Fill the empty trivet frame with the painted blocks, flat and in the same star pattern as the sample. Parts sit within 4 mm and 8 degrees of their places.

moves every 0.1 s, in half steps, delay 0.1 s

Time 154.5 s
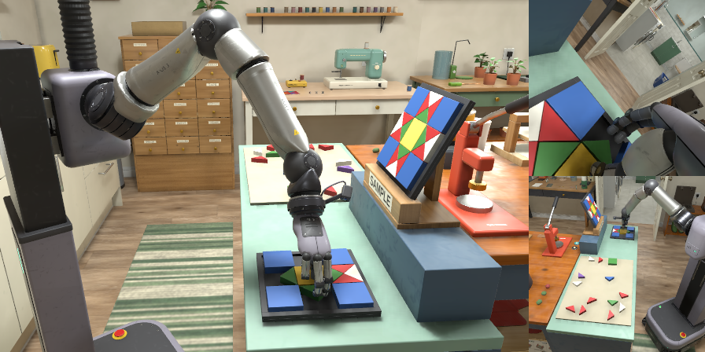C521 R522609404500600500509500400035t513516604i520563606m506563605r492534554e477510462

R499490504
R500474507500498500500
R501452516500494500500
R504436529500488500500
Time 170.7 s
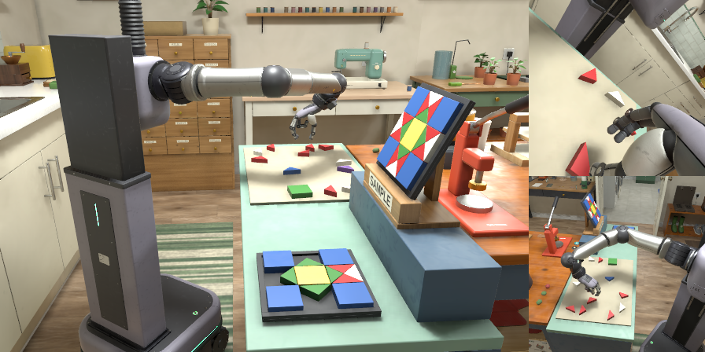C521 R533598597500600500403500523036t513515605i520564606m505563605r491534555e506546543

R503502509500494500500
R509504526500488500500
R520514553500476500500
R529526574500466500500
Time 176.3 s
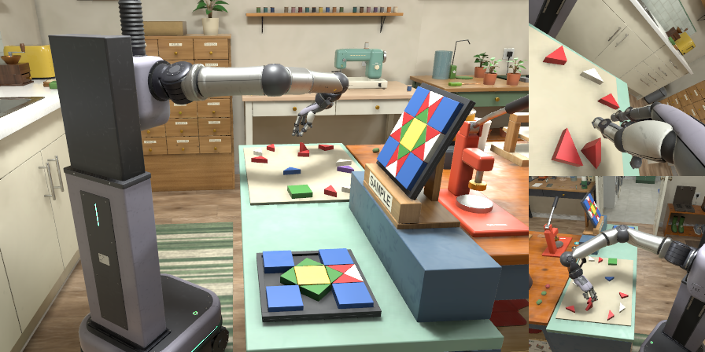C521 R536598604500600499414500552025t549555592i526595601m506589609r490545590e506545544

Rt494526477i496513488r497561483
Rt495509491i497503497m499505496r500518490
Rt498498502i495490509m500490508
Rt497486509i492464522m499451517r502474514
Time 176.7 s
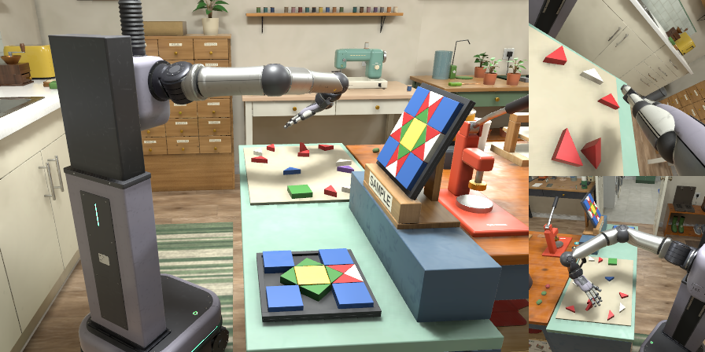C521 R536598604500600499414500552023t550585563i522618585m503625590r485618586e506545544

Rt488475511i492438521m501421494r504434506
Rt478465505i496439511m502428465r505423473
Rt474466496i500457500m501461460r505445458
Rt482476494i501479497m500490478r502481466
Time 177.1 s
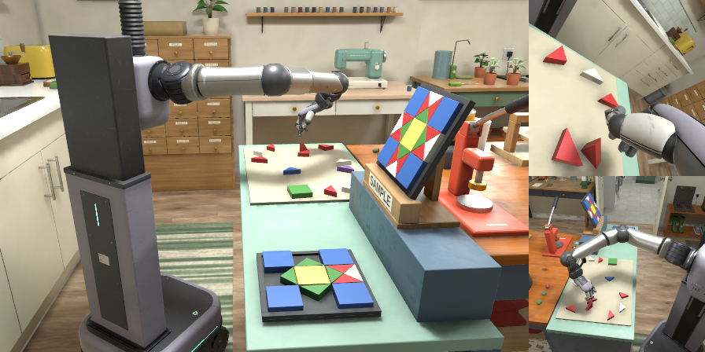C521 R536598604500600499414500552000t534557573i514555608m504541579r490541581e506545544

Rt489486498i500493498m501498494
Rt496496499i500495499m500499495r500500495
Rt499498499i500496499r500500496
R498502499t498498498i500499500m500500497
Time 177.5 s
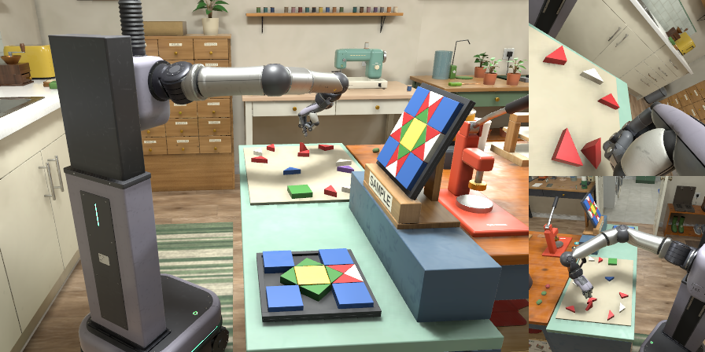C521 R536598604500600499414500552000t520538569i514541605m505536563r491534557e506545544

R498506499t499499499i500499500
R501512498t499499499
R502516497t499500500
R501516498
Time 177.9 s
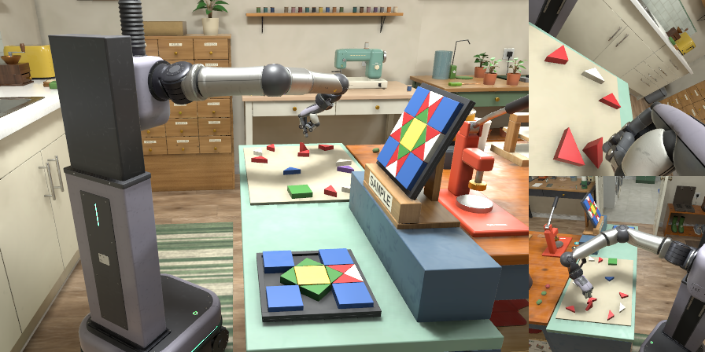C521 R536599603500600499414500552000t518537568i514540605m505536562r492534556e506545544

R500512500
hold
R498504499
hold
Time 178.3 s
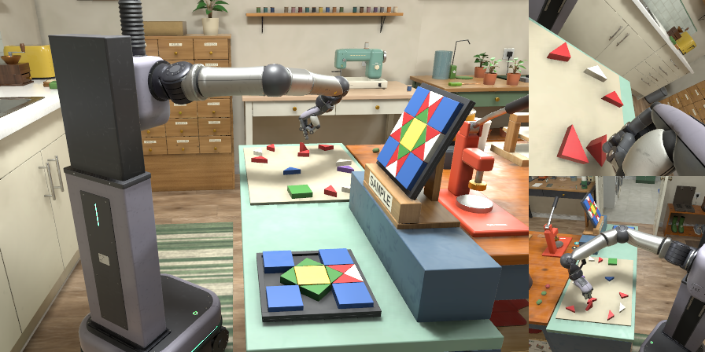C521 R537600603500600499414500552000t518537568i514540605m505536562r492534556e506545544

hold
hold
R499514502
R499524502
R499534502
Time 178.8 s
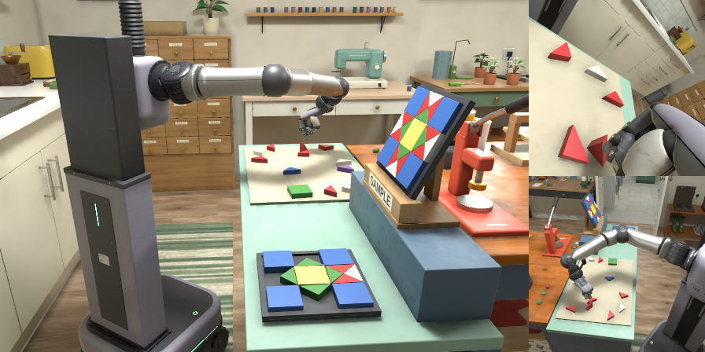C521 R537601603500600499414500552000t518537568i514540605m505536562r492534556e506545544

R496534502
R488524506
R481512514503500499500
R474504516
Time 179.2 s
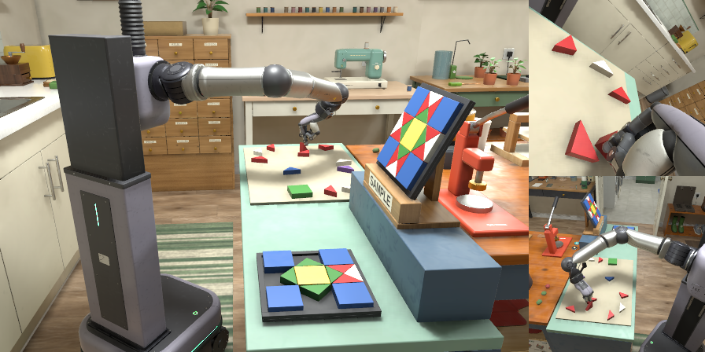C521 R536606604500600499414500552000t518537568i514540605m505536562r492534556e506546545

R472502519
R470502518
R473498518
R479486512
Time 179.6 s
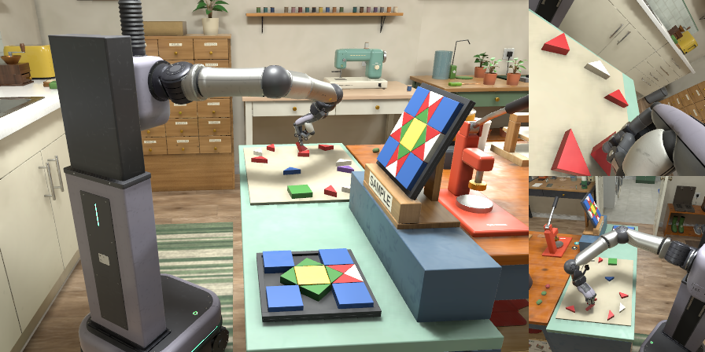C521 R531607607500600500414500552000t518537568i514540605m505536562r492534556e506546544

R488472506
R496462502
R499462502
R499472502
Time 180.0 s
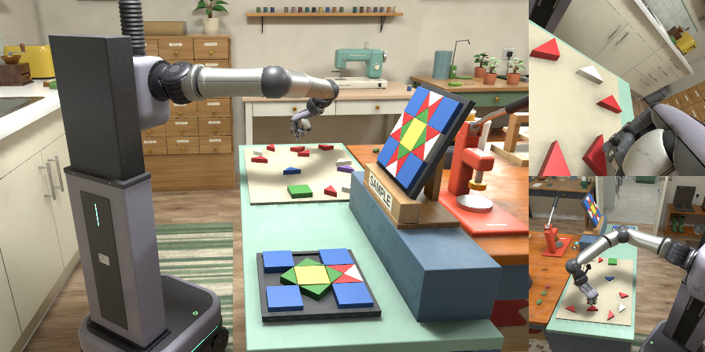C521 R530603608500600501414500552000t518537568i514540605m505536562r492534556e506546542

hold
hold
hold
hold
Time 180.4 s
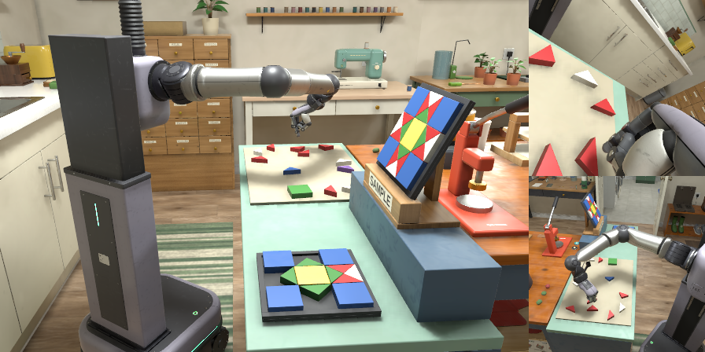C521 R530599608500600500414500552000t518537568i514541605m505536562r492534556e505545542

R497502501t500500502i500502501m500500501
Rt499498515i499514503m500501510
Rt497484532i501528504m499509527
Rt496464534i504539501m499533539
Rt496456520i504533498m500550531
Rt498470506i504520497m501544515
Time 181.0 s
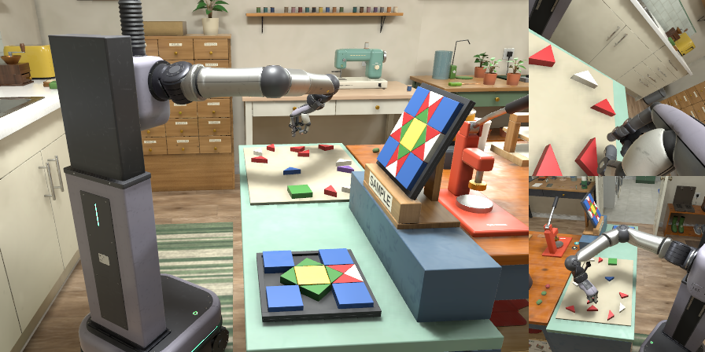C521 R530599608500600500414500552035t514515603i516571608m504554598r492534556e505545542

Rt499484498i503512497
Rt500493498i502509497
Rt500495499
hold
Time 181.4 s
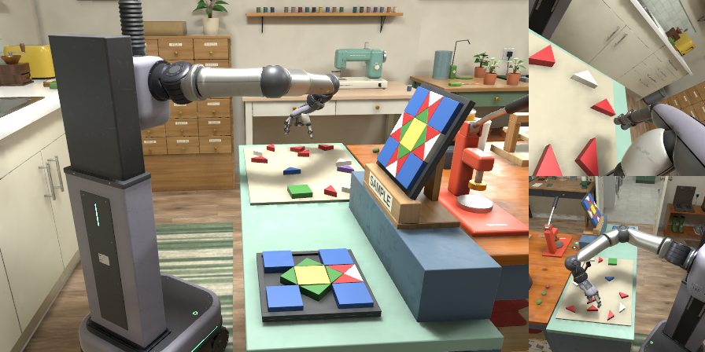C521 R530599608500600500414500552081t513491603i519586605m505589605r492534556e505545542

hold
hold
R491500503498494499500t500504501i501500500m500499500
R478500507498486499500t500515501i501492500m500490500
R454502514500470500500t500516501i500490500m500488500
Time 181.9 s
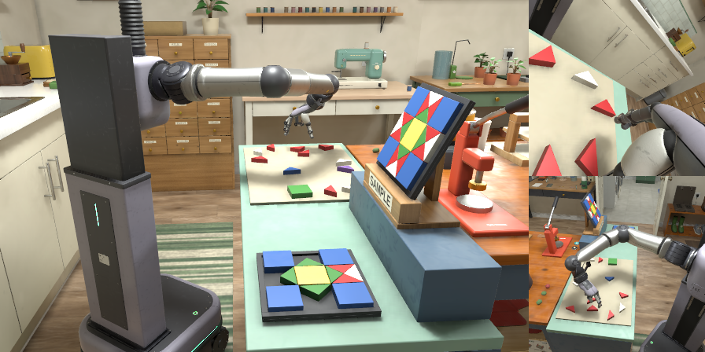C521 R528599608500600500413500549078t513494604i520583606m505586605r492534556e505545542

R432504521500456500500t500513500i500492499m500488500
R412512529500444500500t500512500i500491499m500488500
R403522530500436500500t500507500i500489500m500488500
R410536528500442500500t500508500i500489500m500489500
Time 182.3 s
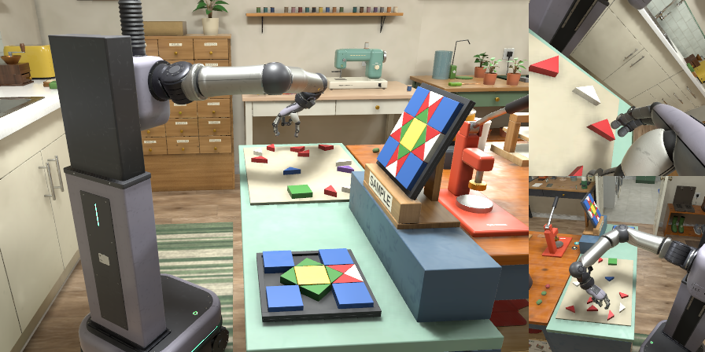C521 R518600612501600500403500526050t513509604i520572605m505572605r492534556e506544545

R426546522500452500500i500499500m501500500
R454542514500470500500t500510499i500499500m500499499r500500498
R474532506499484502500t500499500i500499500m500499500r500501500
R488518504t500501500i500495500m500495500
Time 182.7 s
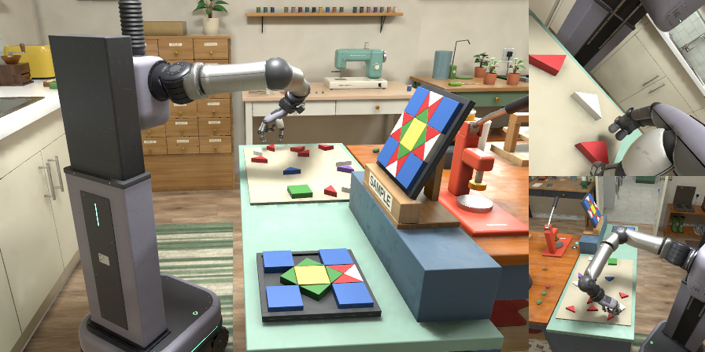C521 R506607615501600500400501500036t513518604i520566605m505567605r492534555e508542552

R494510501t500497500i500498500m500497500r500500501
Rt500503500i500499500m500499500
Rt500499500
hold
hold
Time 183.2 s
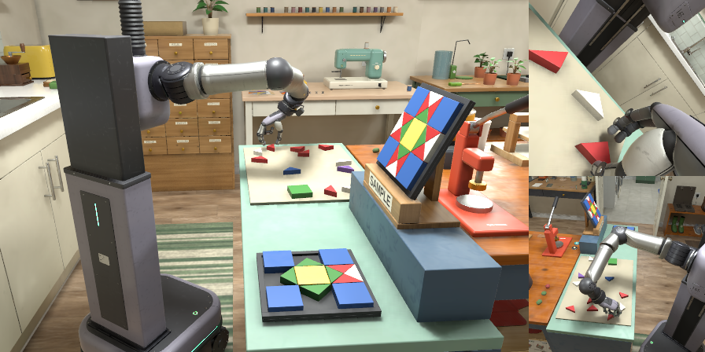C521 R505608615500600500400500498035t513516604i520563605m505564605r492534555e508542553

R499514502t500504500i500495500m500495500
R500524500501498498500
R500524500i500495500m500495500
Rt500504500i500494500m500495500
R499504502500500500500t500504500i500494500m500495500
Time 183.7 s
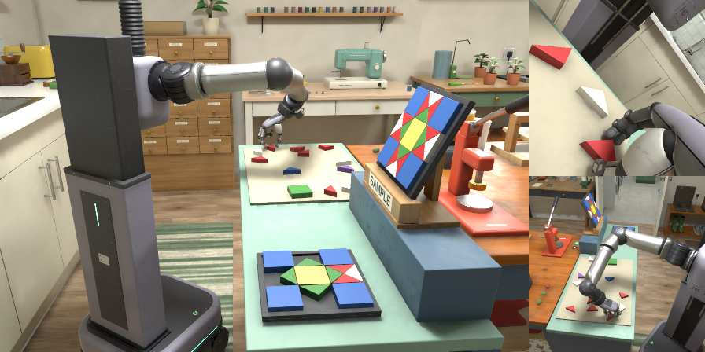C521 R506611615500600500400500498026t513520604i520558605m505559605r492534555e508542554

Ri500494500m500495500
Rt500499500i500494500m500495500
Rt500503499i500498499m500499499
Rt501508498i499498499m500498499r500500498
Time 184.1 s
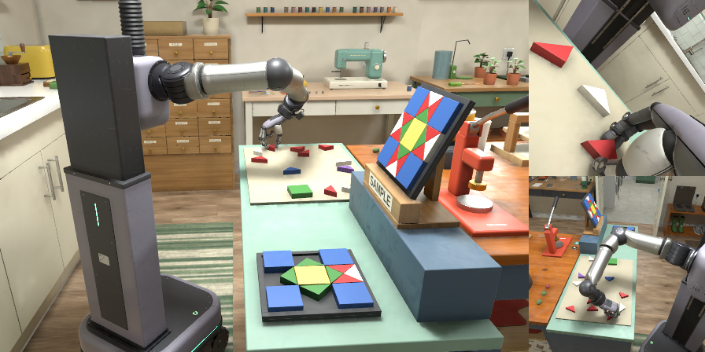C521 R506611616500600500400500498020t513521605i520553606m505554606r492534555e508542554

Rt501514497i499497498m500497498
Rr500500497
Ri499494498m500495498
R497496501i499493498m500494498r500500498
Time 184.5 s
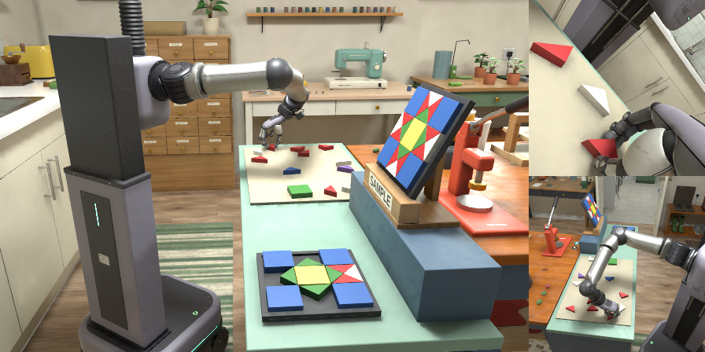C521 R506611616500600500400500498018t513523604i520553605m505555605r492534553e508542554

R497486501r500500498
R495468504500498500500r500500498
R489452512500494500500
R480444525500486500500r500500498
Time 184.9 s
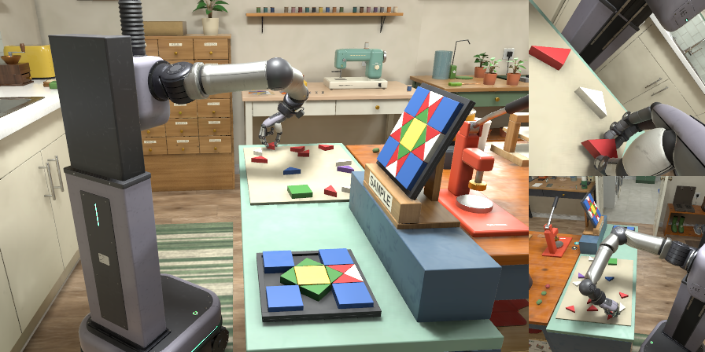C521 R505609616500600500400500498018t513523604i520553605m505554605r492534551e508542554

R470444540500476500500e502480536
R465454544500472500500e501476547
R469472537500476500500r500501498e501482544
R479488527500484500500
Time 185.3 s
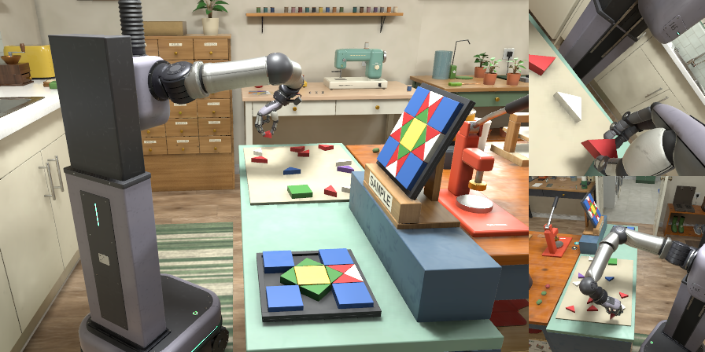C521 R501599622500600500401500484018t513523604i520553605m505554605r492534549e508537560

hold
hold
Rr500501499
hold
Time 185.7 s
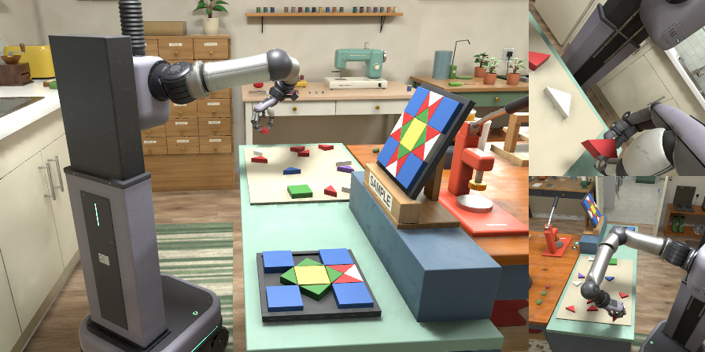C521 R499598624500600500402500479018t513523604i520553605m505554605r492535547e508537563

hold
B498498498
B492493493
B483486485
B473478477
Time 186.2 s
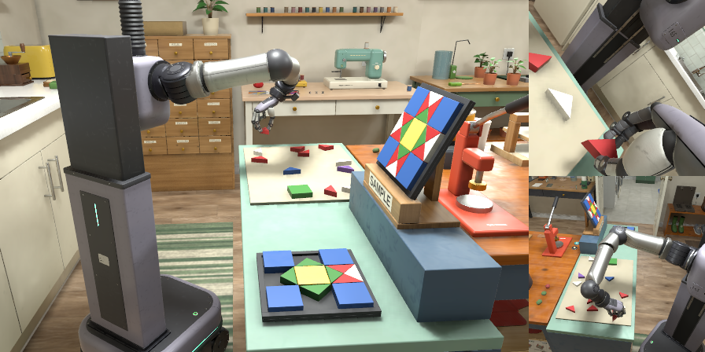C521 R500598622500600500402500480018t513523604i520553605m505554605r492536546e508537560

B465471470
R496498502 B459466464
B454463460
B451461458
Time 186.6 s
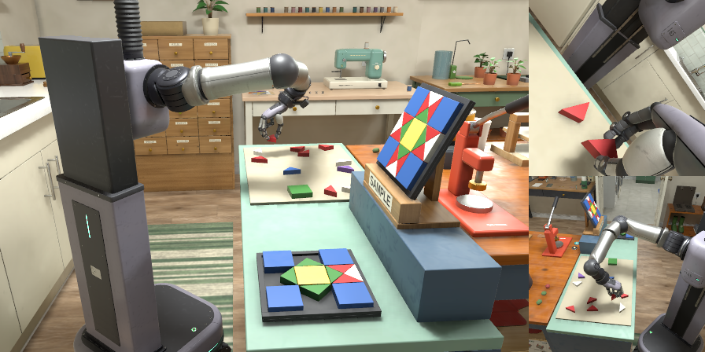C521 R506598592500600501401500489018t513523604i520553605m505554605r492536546e510536533

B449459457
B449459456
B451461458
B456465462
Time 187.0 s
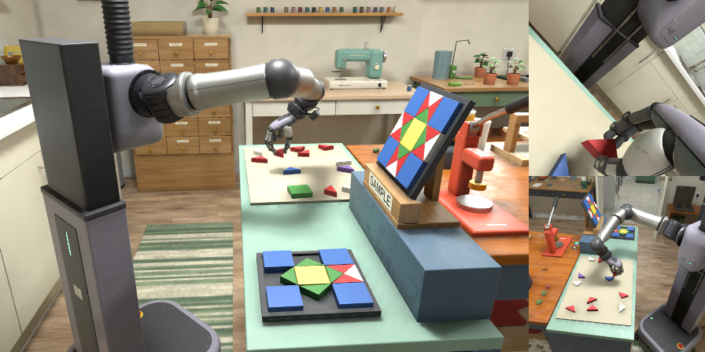C521 R511598551500600500400500502018t513523604i520553605m505554605r492536546e507536492

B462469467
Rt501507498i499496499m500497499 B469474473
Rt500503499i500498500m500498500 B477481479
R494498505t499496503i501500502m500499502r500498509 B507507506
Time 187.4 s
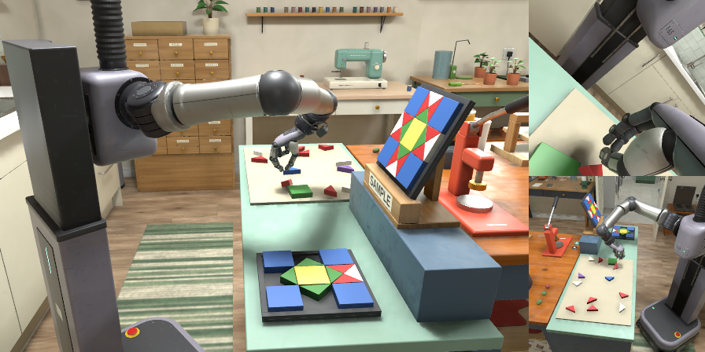C521 R512598518500600500401500512002t514533602i519546603m505549603r492536546e501536459

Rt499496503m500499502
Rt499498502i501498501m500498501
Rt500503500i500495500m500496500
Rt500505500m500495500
